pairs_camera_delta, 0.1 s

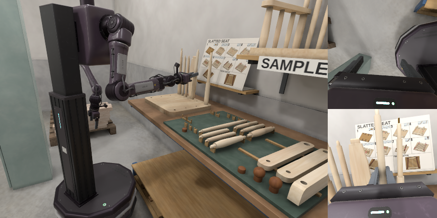R 205 -231 1201, 84 -30 45, 53 30 -80, 19. L -552 112 1444, -22 87 43, 57 47 -67, 110. Base. Camera 1162, 3 -95 -32

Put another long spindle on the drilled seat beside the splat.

R: position x=+10 y=-4 z=+33 rotation rx=+1.4 ry=-0.9 rz=-3.0 grip=-18 | L: position x=+0 y=+0 z=+0
